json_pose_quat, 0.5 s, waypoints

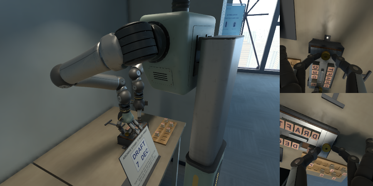R 355 -102 871, -1 -1 -100, 62 -78 0, 29, tips 0 -24 145, 23 100 131, 0 22 146, -23 102 130. L 321 62 864, 0 0 -100, 96 29 0, 29, tips 0 24 145, 23 -102 130, 0 -22 147, -23 -102 130. Base. Camera -237 598 1423, 59 -71 -37, -77 -63 -3
{"right": {"position": [0.355, -0.102, 0.871], "rotation": [0.001, 0.944, 0.330, -0.003], "gripper": 0.029, "thumb": [0.000, -0.024, 0.145], "index": [0.023, 0.100, 0.131], "middle": [0.000, 0.022, 0.146], "ring": [-0.023, 0.102, 0.130]}, "left": {"position": [0.321, 0.062, 0.864], "rotation": [0.002, 0.594, 0.804, 0.001], "gripper": 0.029, "thumb": [0.000, 0.024, 0.145], "index": [0.023, -0.102, 0.130], "middle": [0.000, -0.022, 0.147], "ring": [-0.023, -0.102, 0.130]}, "base": [0.000, 0.000, 0.000]}

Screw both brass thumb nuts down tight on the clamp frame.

{"right": {"position": [0.355, -0.102, 0.865], "rotation": [0.001, 0.846, 0.534, -0.003], "index": [0.023, 0.102, 0.129], "middle": [0.000, 0.023, 0.147], "ring": [-0.023, 0.103, 0.129]}, "left": {"rotation": [0.001, 0.380, 0.925, 0.000], "gripper": 0.028, "thumb": [0.000, 0.024, 0.144], "index": [0.023, -0.103, 0.129], "ring": [-0.023, -0.102, 0.129]}}
